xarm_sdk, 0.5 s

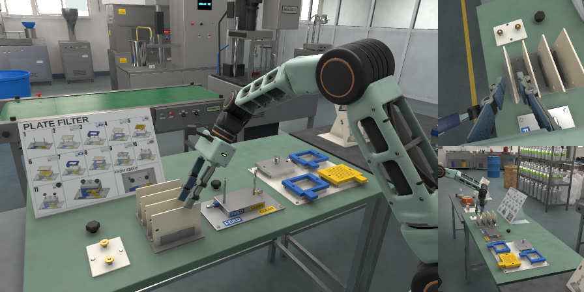R 576 174 128, 5 54 -84, 100 -9 0, 28. Base. Camera -54 510 577, 76 -52 -39, -56 -83 2
arm.set_servo_cartesian([576.4, 174.4, 128.3, -179.9, -32.8, 84.7])
arm.set_gripper_position(173)
base.move(0.0, 0.0, 0.0)

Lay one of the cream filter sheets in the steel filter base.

arm.set_servo_cartesian([577.5, 191.5, 100.9, -179.9, -32.8, 84.7])
